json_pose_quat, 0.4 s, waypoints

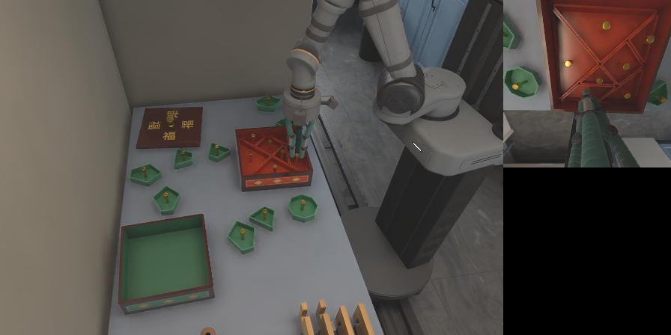R 410 -74 70, 1 7 -100, 55 -84 -6, 17. Base. Camera 792 654 856, -22 -65 -73, -95 31 0
{"arm": {"position": [0.410, -0.074, 0.070], "rotation": [0.034, -0.958, -0.284, -0.016], "gripper": 0.017}, "base": [0.000, 0.000, 0.000]}

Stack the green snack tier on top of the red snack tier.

{"arm": {"position": [0.458, -0.045, 0.122], "rotation": [0.034, -0.958, -0.285, -0.015], "gripper": 0.036}}
